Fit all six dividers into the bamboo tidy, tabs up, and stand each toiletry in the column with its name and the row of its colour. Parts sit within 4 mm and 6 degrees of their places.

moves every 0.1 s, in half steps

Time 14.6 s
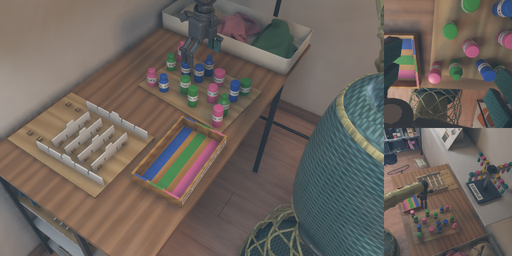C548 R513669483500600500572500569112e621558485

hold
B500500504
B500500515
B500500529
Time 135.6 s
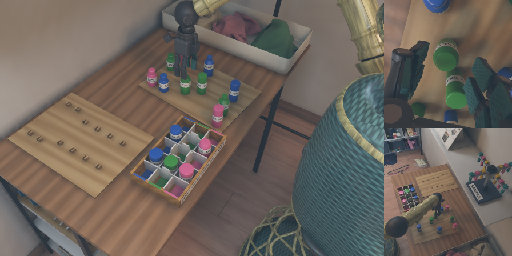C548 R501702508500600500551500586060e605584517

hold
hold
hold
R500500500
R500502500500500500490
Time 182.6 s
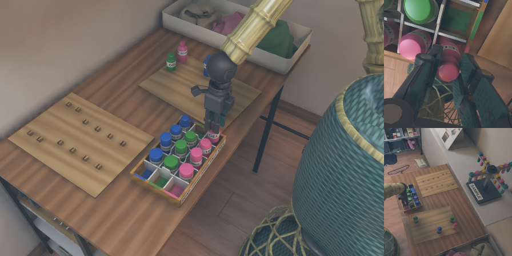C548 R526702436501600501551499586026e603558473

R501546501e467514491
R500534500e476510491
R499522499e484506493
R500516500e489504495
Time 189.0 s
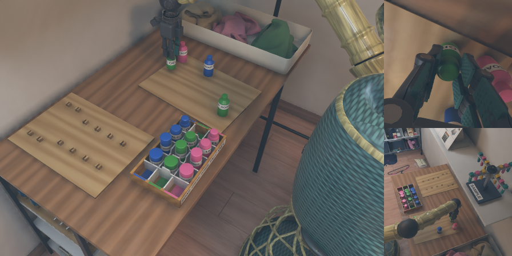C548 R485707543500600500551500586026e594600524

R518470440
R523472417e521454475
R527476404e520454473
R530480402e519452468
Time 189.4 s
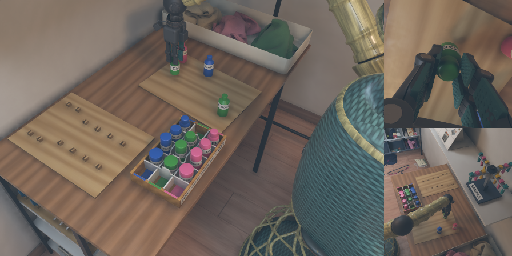C548 R491702524499600501551500586026e598590518

R530480402e516454466
R530480402e515456464
R528480400e513458463
R530480399e512458459
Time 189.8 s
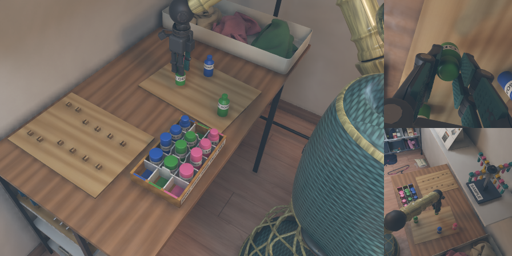C548 R497697503499600500551500586026e601580510

R530480402e512460459
R530480402e510462457
R528478400e509464456
R530480399e509466456
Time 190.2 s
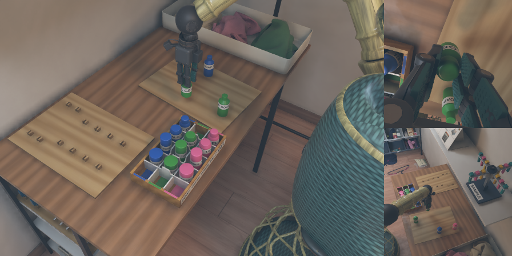C548 R503693481499600500551500586026e603571500

R530480399e507468455
R530480402e509468453
R530480402e507470452
R527480404e506474453
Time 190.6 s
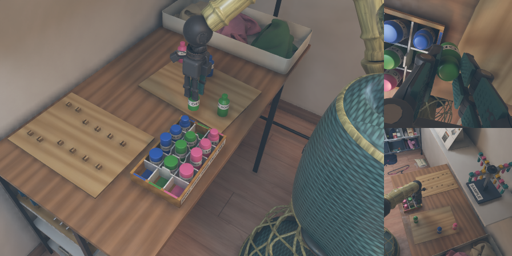C548 R509689460499600500551500586026e605564489

R526480409e507476455
R522486424e503482462
R517492442e499488472
R509504467499500499500
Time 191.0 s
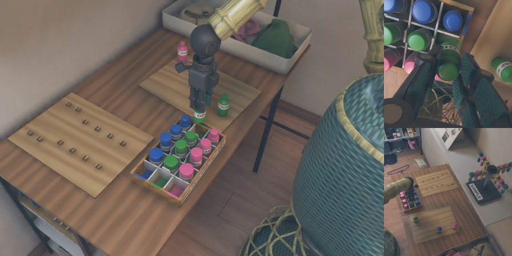C548 R514687445500600500551500586026e606559480

R502512486
R500510497
hold
hold
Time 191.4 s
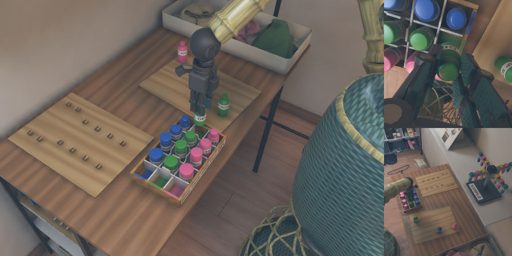C548 R514688444500600500551500586026e604559479

hold
R500512500
R500526500
R499544499
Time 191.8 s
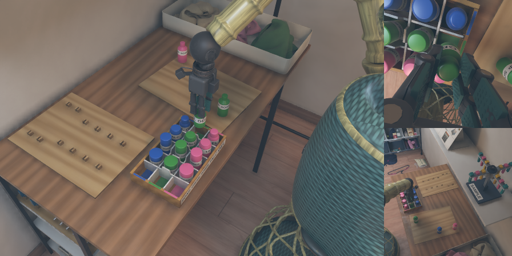C548 R514692444500600500551500586026e603560479

R499556499
R501562499e463518493
R500558500501500501500e464518494
R500546500
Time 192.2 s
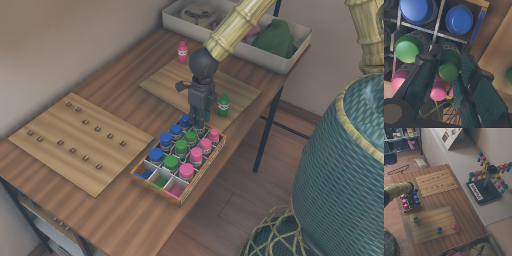C548 R514705444500600500551500586026e595564477

R500534500
R501524499
R501516499
R500508500
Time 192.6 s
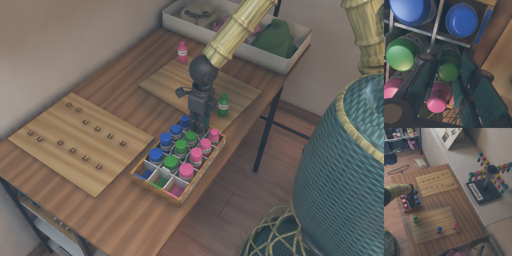C548 R514710444500600500551500586026e591565476

hold
hold
hold
R500498500500500500510
R500500500500500500506
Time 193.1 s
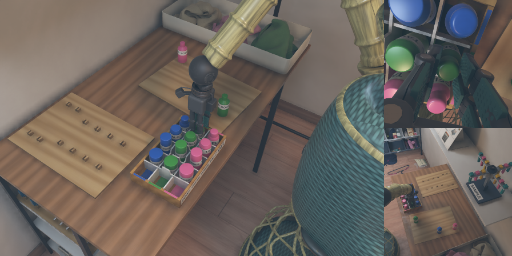C548 R514710444500600500551500586031e591566476

hold
hold
R501492499
R501480499
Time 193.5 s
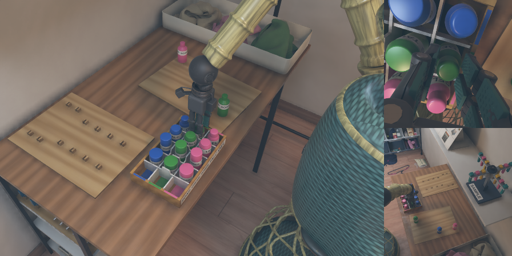C548 R514710444500600500551500586032e591565476

R502464513
R504448534
R506452561500500500528e549494550
R509476586
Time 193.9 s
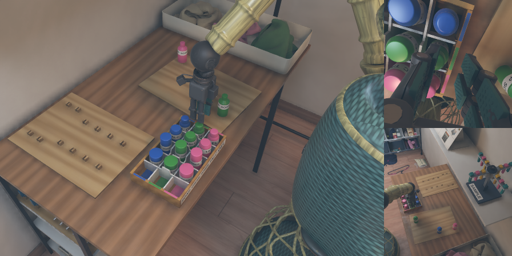C548 R515700451500600501551500586034e600563482

R510496603
R511500604
R513496603e536516561
R510496603
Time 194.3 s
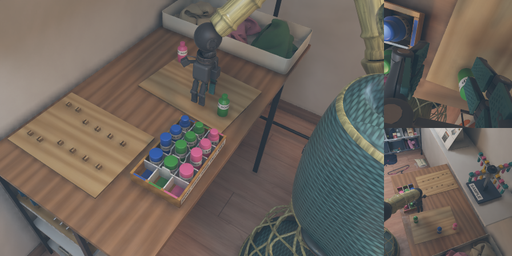C548 R518699473500600500551500586060e608566496

R510498606
R511498604
R511496602e535522553
R511498604
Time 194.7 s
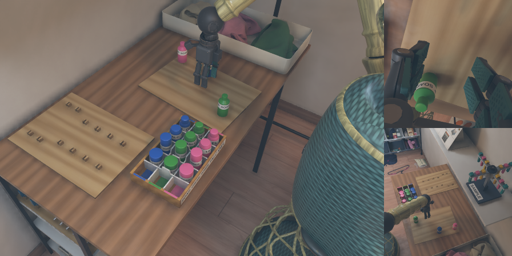C548 R520699496500600500551500586060e617570508

R511498604
R511498604
R510496600e530528544
R510498597
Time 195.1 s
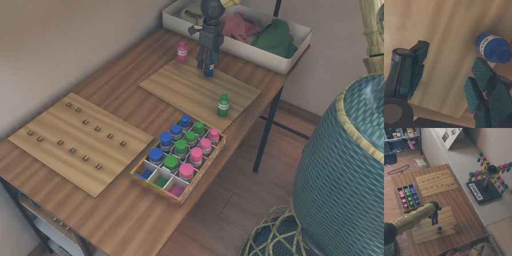C548 R523698519500600500551500586060e624576518

R509498589500500500500
R508498571
R506498549
R504500531
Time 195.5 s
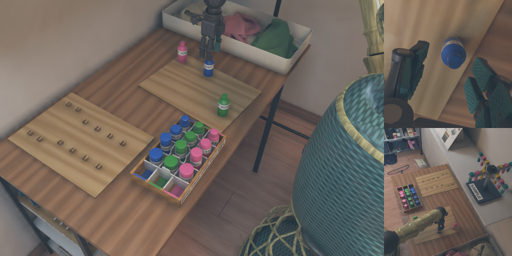C548 R525698535500600499551501586060e629580524

R500498517
R500498506
hold
hold
hold
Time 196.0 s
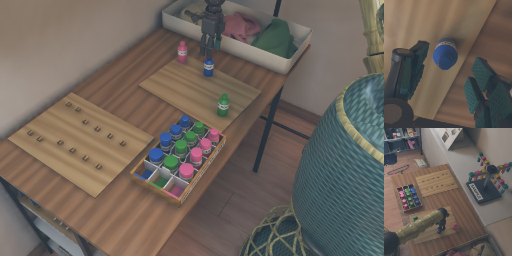C548 R525698537500600500551500586060e629580524

hold
hold
R500500497
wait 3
R501506496500500500470
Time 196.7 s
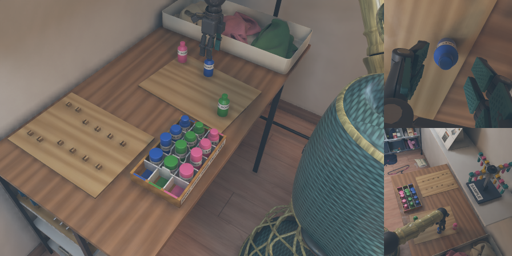C548 R525698537500600500551500586060e629580524

R501516493
R501526493e492510506
R500530497e490512507
R500524500e492508506
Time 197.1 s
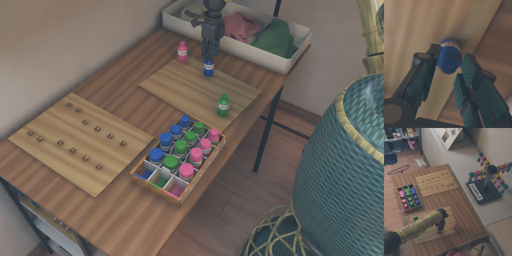C548 R525703536500600500551500586030e627582525

R500516500e493506504
Re497504503
hold
hold
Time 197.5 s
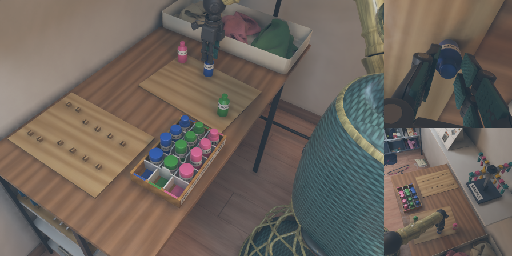C548 R525705536500600500551500586030e626583526

R499500499500500500486
R499500499
hold
hold
hold
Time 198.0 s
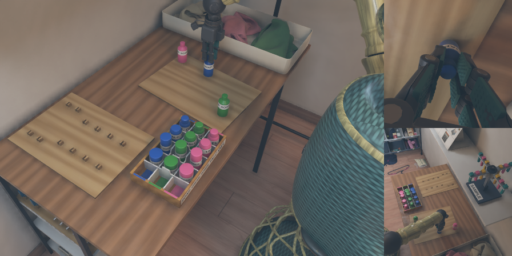C548 R525706536500600500551500586019e626583526

R501498499500500500496
hold
hold
hold
R500486500
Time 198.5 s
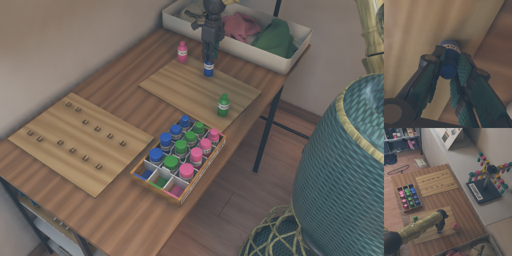C548 R526705536500600500551500586019e627582526

R498470496
R492450482
R485440461e505474474
R474450431e488472466
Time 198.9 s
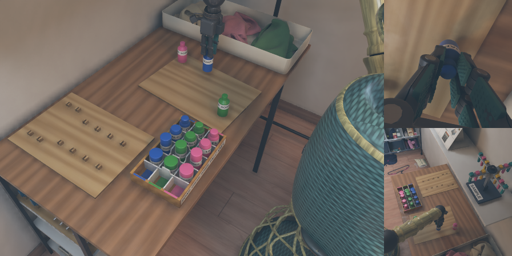C548 R523695530500600500551500586019e628578522

R466472410e466474460
R459484401e458476454
R460486396e456478456
R462484398e458480454
